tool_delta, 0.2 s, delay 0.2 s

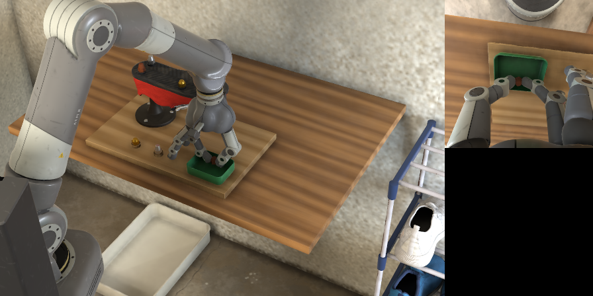R -62 1158 1361, 0 100 0, -89 0 46, 11, tips 0 -19 175, 30 98 175, 0 15 177, -30 95 177. Camera 1211, -2 64 77, 100 3 0

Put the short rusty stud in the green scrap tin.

R500500500500500500508t500495500i500500500m500504500r500500500
